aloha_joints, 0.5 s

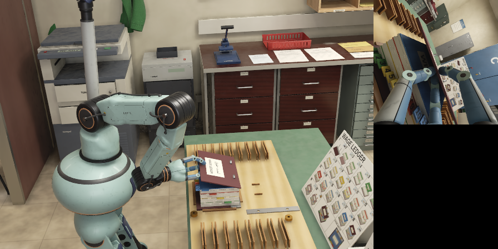R joints 37 67 144 -65 -100 26, 373 -20 140, 89 44 -12, 43 -72 55, 4, tips 0 -8 146, 10 9 147, -8 3 147. Torso joints 321. Base. Camera 309 -1528 1058, 1 90 -44, 100 -4 -5
[0.650, 1.177, 2.510, -1.133, -1.752, 0.460, 0.03, 0.000, -0.008, 0.146, 0.010, 0.009, 0.147, -0.008, 0.003, 0.147, 0.321, 0.000, 0.000, 0.000]

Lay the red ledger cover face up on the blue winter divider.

[0.664, 1.186, 2.521, -1.146, -1.755, 0.440, 0.11, 0.000, -0.015, 0.145, 0.012, 0.010, 0.146, -0.016, 0.009, 0.146, 0.321, 0.000, 0.000, 0.000]
